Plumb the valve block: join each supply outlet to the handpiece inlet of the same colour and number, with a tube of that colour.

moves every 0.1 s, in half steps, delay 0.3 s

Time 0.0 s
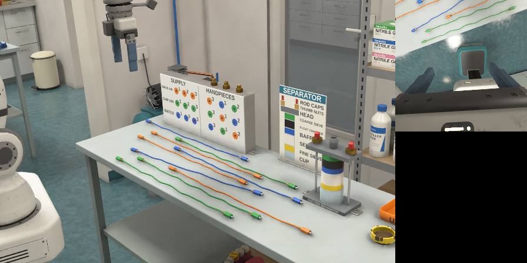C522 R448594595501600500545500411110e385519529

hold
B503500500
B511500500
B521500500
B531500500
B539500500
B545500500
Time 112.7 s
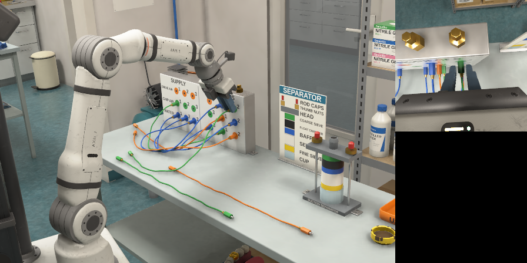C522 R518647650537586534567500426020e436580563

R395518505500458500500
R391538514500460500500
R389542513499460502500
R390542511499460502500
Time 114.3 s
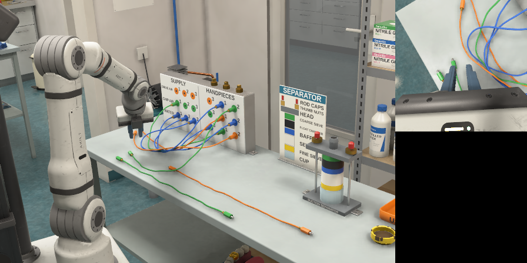C522 R439670654487586549596499527020e418575548

R501508498
hold
hold
R496512507
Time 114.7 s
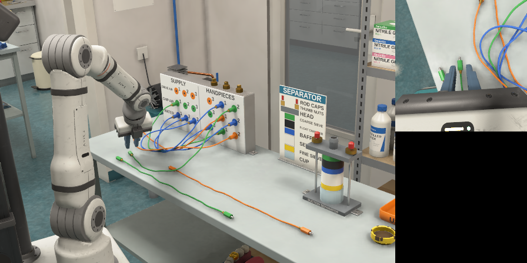C522 R436677654480587546591500541020e420576554

R493524510500502500500
R493532510
R496528505
R497526501
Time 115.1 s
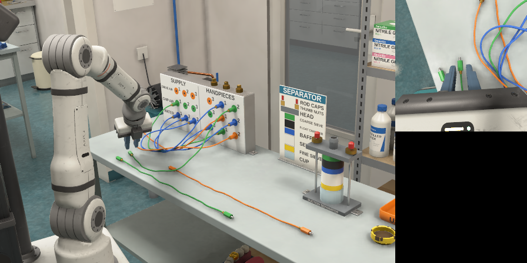C522 R435678655480587546591499541020e421576555

R500522500
R500514500
hold
hold
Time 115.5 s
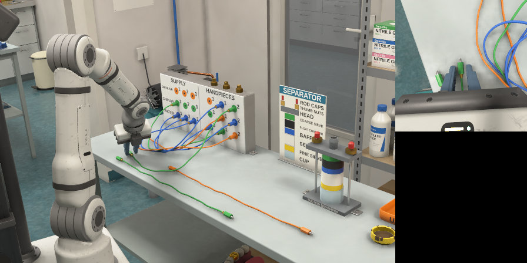C522 R434684656480587546592500540020e422577559

R500500500500500500481
hold
hold
hold
hold
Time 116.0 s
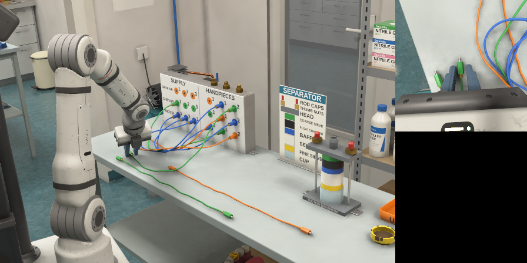C522 R435685656480587546592500540020e422577560

hold
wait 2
R500480500499506502500
R502458501500514500500
R509432509500528500500
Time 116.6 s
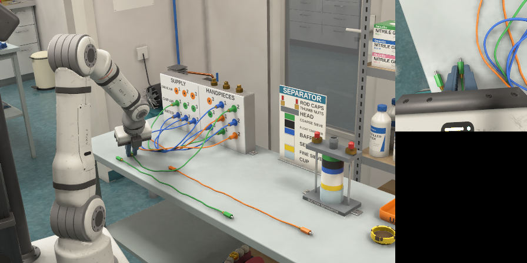C522 R435685656480587546592500540012e422577560

R520422523500540500500
R539432543500550500500
R555450560500554500500
R564464569500558500500
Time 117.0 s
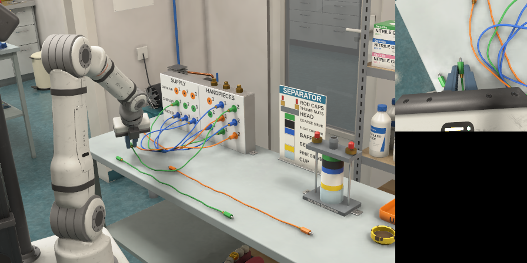C522 R436676657486587548596500527012e420576555

R563468571500560500500
R564466569503560499500
R566466570503560499500
R565468567501558498500
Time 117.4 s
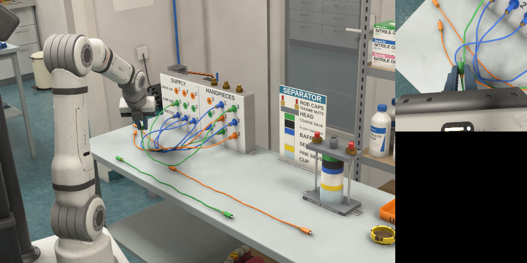C522 R447665669505587549599500490012e420577558

R563472566500558500500
R557488557500556500500
R551506547501550498500
R536518531501536498500
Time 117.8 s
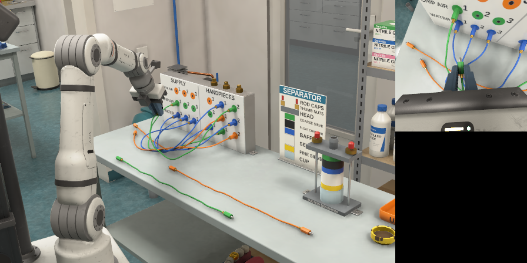C522 R460659683525587543587500451012e423580570

R523520518501524498500
R510514507502512501500
R503504504
hold
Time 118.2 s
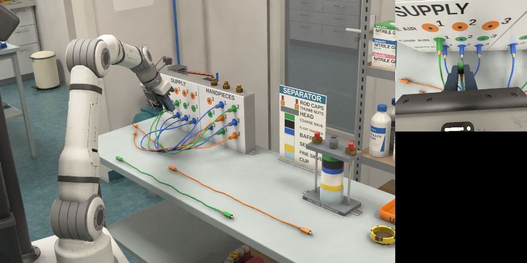C522 R469660691537586534568500427012e426585584

R501500498500500500500
hold
R502500501
R514498513
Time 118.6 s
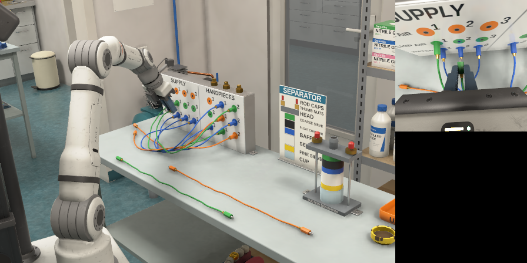C522 R470661692538586533565500424012e426586586

R526496524497500501500
R532498527
R527498522
R524498519503500499500
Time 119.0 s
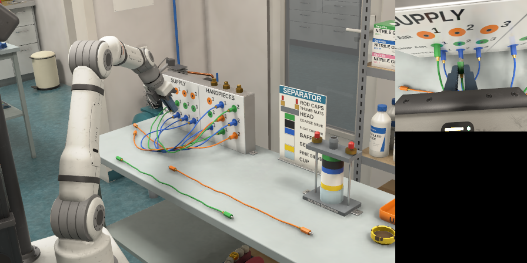C522 R472661694538586533565500424012e427587587

R524500519504502497500
R526502519
R532502525504500495500
hold
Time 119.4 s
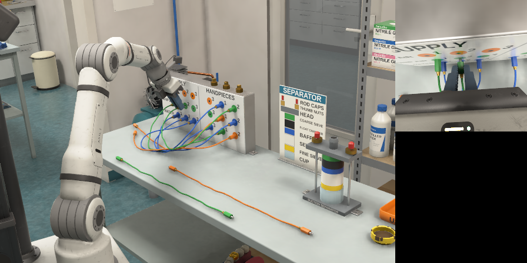C522 R477660698538587532565500424012e430590592

R530504521
hold
R523504516505500494500
hold
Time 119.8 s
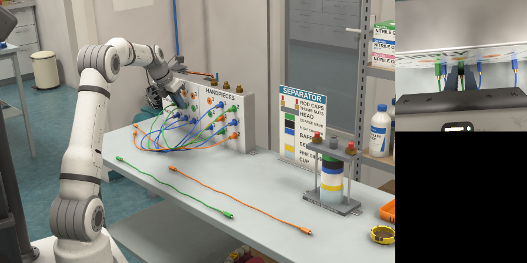C522 R478660699537587532565500424012e431592594

hold
R515502510504500497500
R508502506
R504502502501500498500
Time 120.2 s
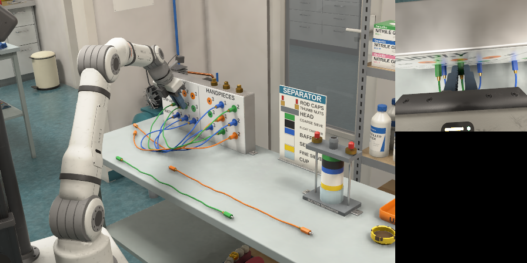C522 R478660699538587532565500424012e431592594

R498502499500500500500
hold
hold
R498502499498500499510
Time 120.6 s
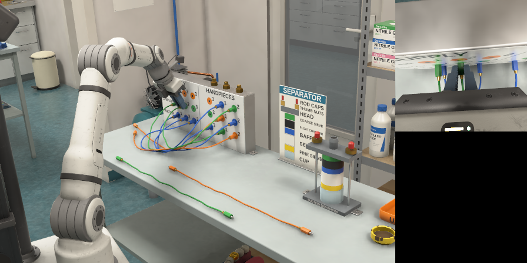C522 R478660699538587533565500424012e431591593

R498502499497500501508
R498502499499500502500
hold
R499498497
hold
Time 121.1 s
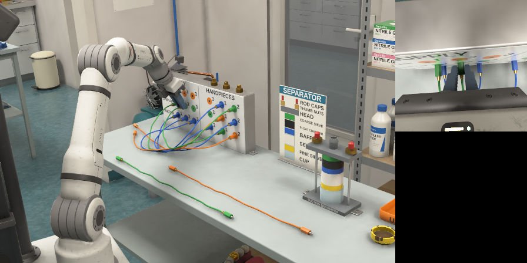C522 R478661699538587532565499424018e431591593

hold
hold
R492480494500494500500
R479462488500484500500
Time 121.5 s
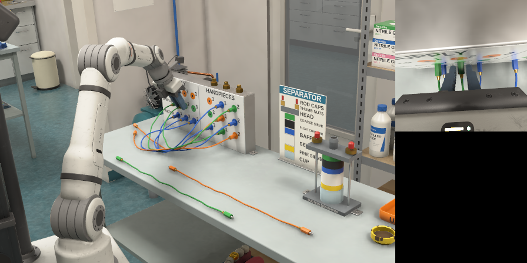C522 R478661699537587532565500424020e431591593

R460444485500470500500
R445446493500458500500
R431470518500448500500
R423502538500442500500
R418528554500440500500
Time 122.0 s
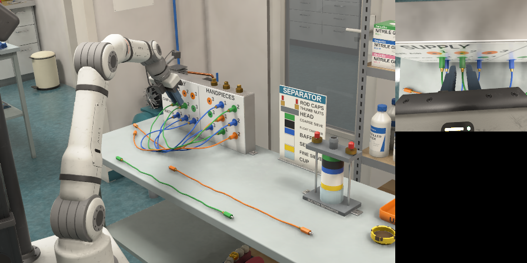C522 R474654697534587536573500432020e429588588

R418534554502438501500
R416536553502438501500
R417542551502438501500
R419548552500440500500
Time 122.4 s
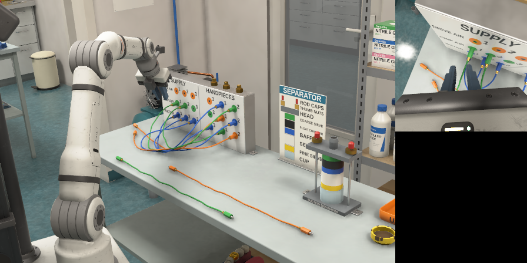C522 R459653703518587546593499464020e427587588

R423552549500440500500
R437562538500442500500
R456568525501448503500
R481558511501462503500
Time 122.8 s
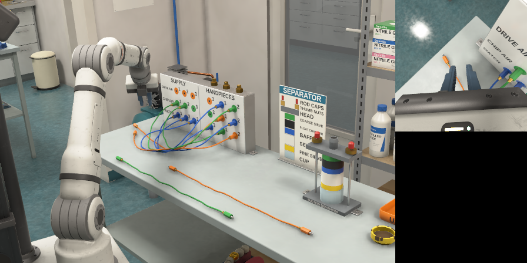C522 R443661714497587550600499506020e426592596

R494544504502474501500
R498522499
R499506497500496500500
hold
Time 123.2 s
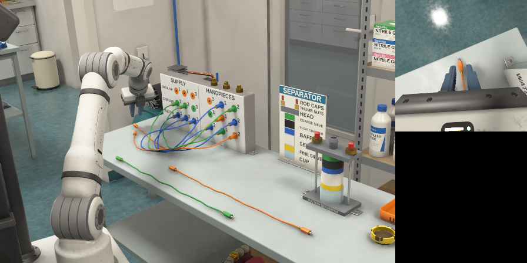C522 R433674720480587545591500541020e428600605

hold
R497512505
R493524510
R494532508
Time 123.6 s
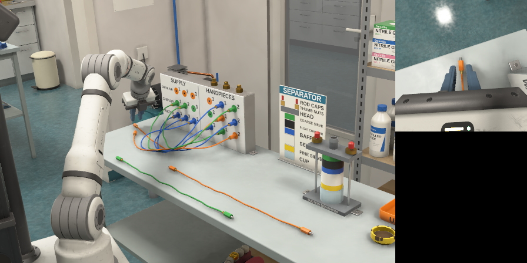C522 R433676720477587544589500546020e428601606

R498526504500502500500
R500522500
R500522500
R500514500
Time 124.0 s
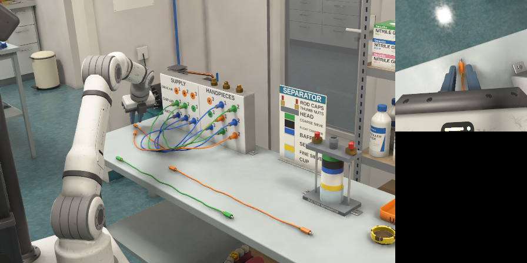C522 R432680721477587544589500546020e428602608

hold
R500500500
R500500500500500500481
hold
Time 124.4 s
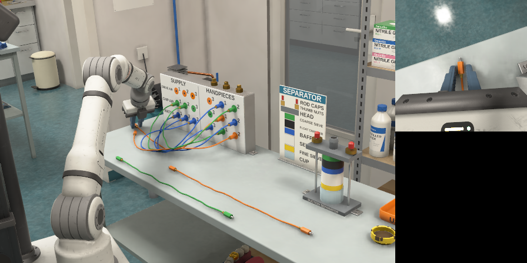C522 R432684721477587544589500545019e428603609

hold
hold
hold
hold
hold
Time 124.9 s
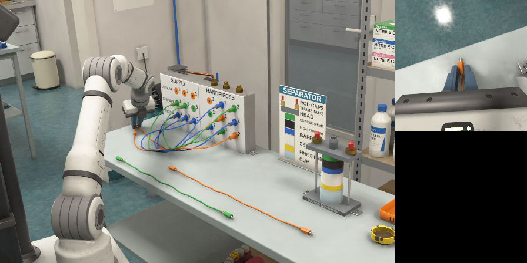C522 R432684721477587545589500545012e428603609

hold
R500480500500506500500
R503456499500516500500
R509428495501528498500
R518416486501540498500
R533420474500550500500
R545430462500556500500
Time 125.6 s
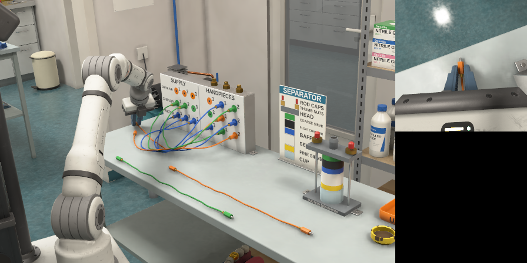C522 R432681721480587545591500541012e428602608

R553440455500560500500
R554442453500560500500
R554442453500560500500
R554444453500560500500
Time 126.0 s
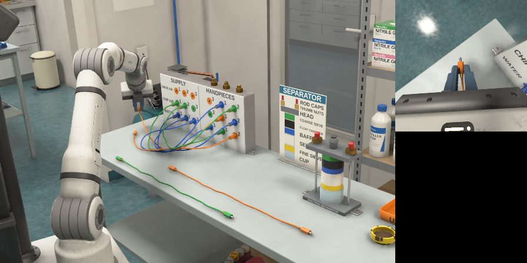C522 R438665716495586550600500509012e425594598

R554444453501560498500
R553448455499560497500
R552466470498558499500
R547490485500554500500
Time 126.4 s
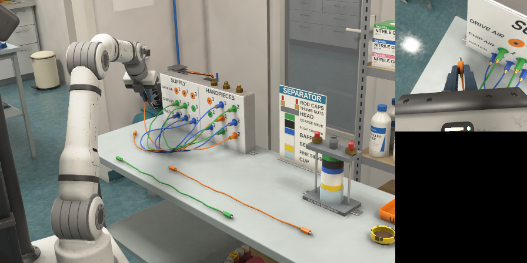C522 R449654707516586548595500468012e424588589

R538512501500542500500
R523518507500528500500
R510512507500514500500
R504506502
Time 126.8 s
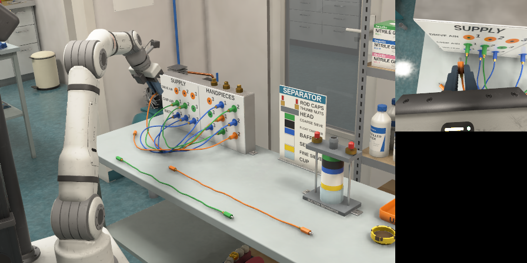C522 R460646700534586538575500433012e424587587

hold
hold
R514500513
R527498522
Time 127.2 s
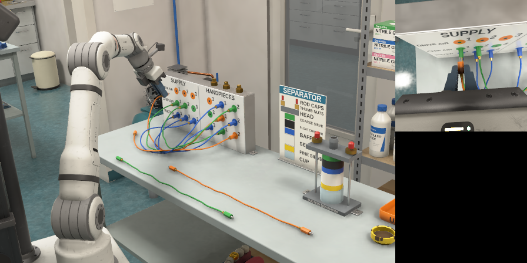C522 R463649701539586533565500424012e424589591

R532500527
R527498522
R523498520502502496500
R526500519
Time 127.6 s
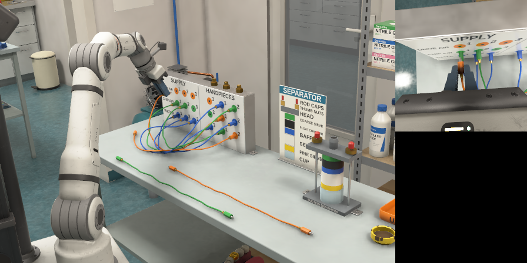C522 R465649703538586533565500424012e425591593

R526502519504500495500
R532502522
R527502518
hold
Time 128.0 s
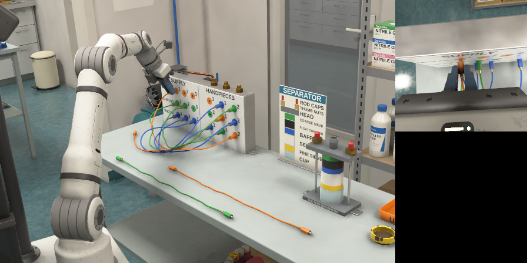C522 R470649707539586532565499424012e427594598

hold
R519502511
R510502507504500497500
R504500502
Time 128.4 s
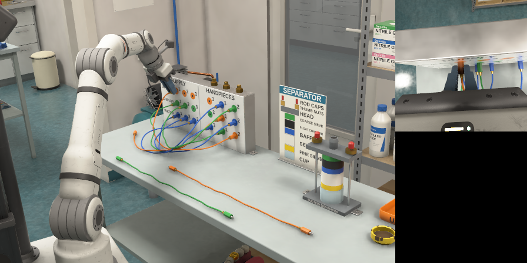C522 R471649708538586533565500424012e428595599

R499500497501500498500
hold
R497500496
hold
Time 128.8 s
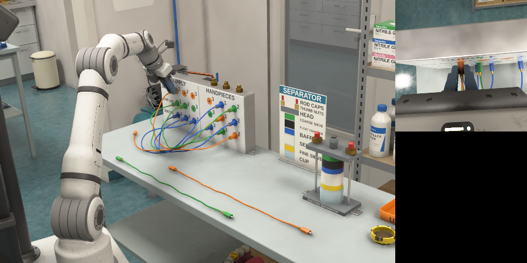C522 R471649708539586533565500424012e428594598

hold
R497500496499500502510
R497500496499500502508
hold
hold
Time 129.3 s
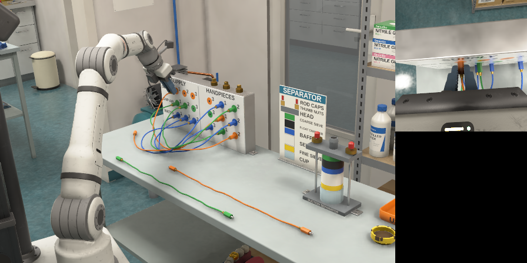C522 R471649708539586534565500424012e428594598

hold
hold
hold
hold
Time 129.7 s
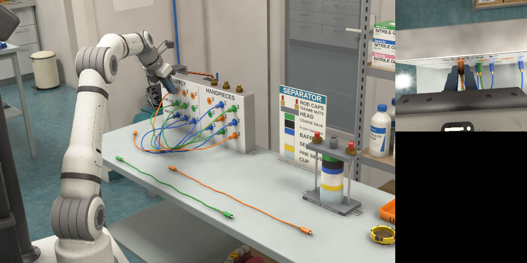C522 R471649708539586534565500424012e428594597

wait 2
R492478494500496500500
R480458486500490500500
R458440477500476500500
R437448474500464500500
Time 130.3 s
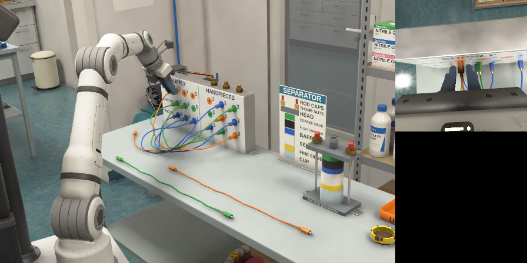C522 R470649707539586533565500424020e428593597

R419488478500452500500
R411534486499444502500
R413570491497444501500
R417582493499446502500
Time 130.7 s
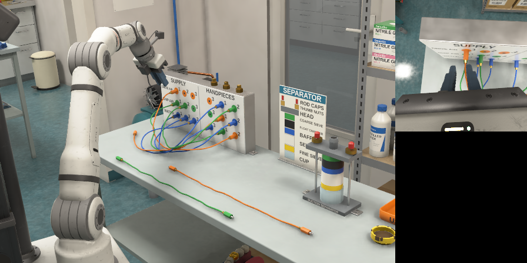C522 R461638703532586540578500438020e425588590

R421590493500450500500
R433594492500454500500
R450594493499460502500
R467588495499466502500
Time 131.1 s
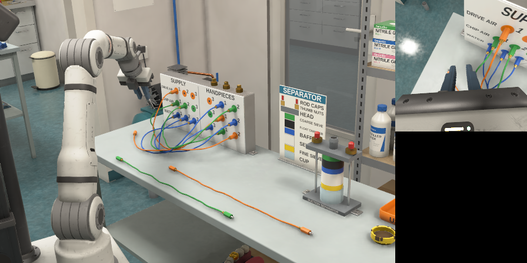C522 R443652701514586548596500472020e422585583

R485572499500476500500
R494552499500484500500
R498526499500492500500
hold
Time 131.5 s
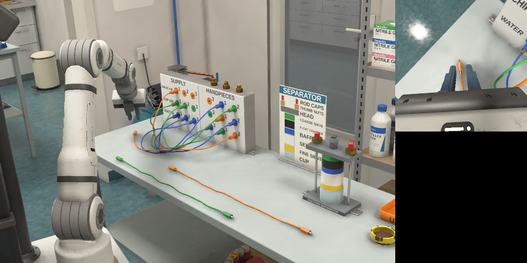C522 R434671700501587550600500499020e421586585

hold
hold
R499512506500502500500
R497524512500504500500
R497532512
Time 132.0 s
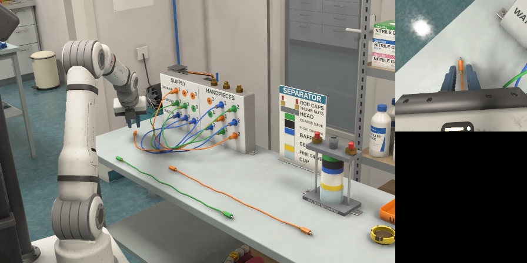C522 R433676700499586550600500504020e422587588

R499528506500502500500
R500526500
R500522500
R498514499
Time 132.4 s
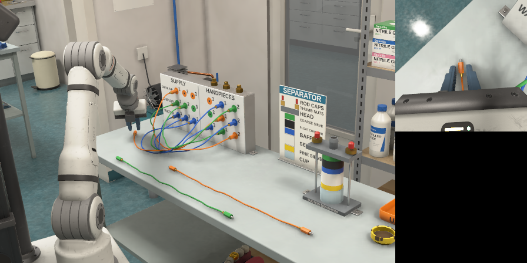C522 R433680702499587550600500502020e422588590

hold
hold
R500500500500500500481
hold
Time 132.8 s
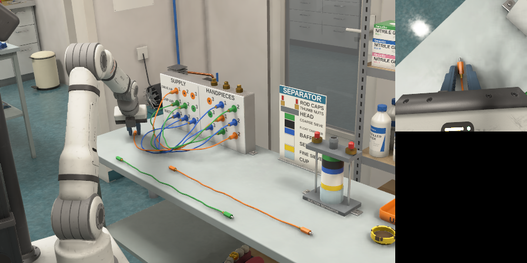C522 R433684702500587550600500501020e422590592

hold
hold
hold
hold
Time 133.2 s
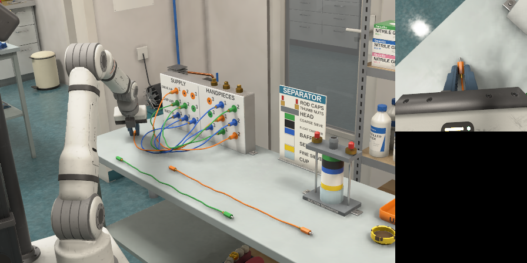C522 R433685702500587550600500502012e422590592

R502476501500504500500
R502448501500508500500
R503416499500514500500
R508398497500518500500
R526392493500526500500
R543396485500530500500
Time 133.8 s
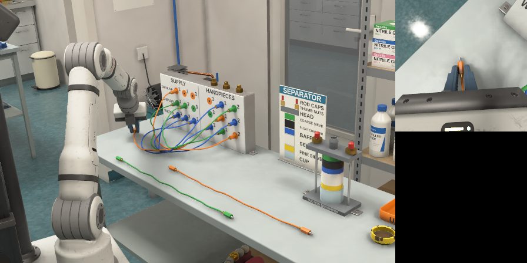C522 R433680702501587550600500499012e422588591

R559402480500536500500
R568408475500540500500
R578418472500546500500
R587430467501550498500
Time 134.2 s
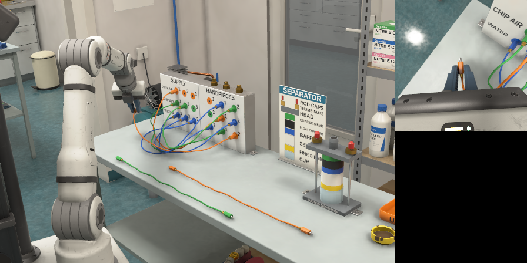C522 R438659700509587549598500482012e421585583

R594454468501552498500
R590478471501552498500
R573514487498544499500
R551538500498532499500
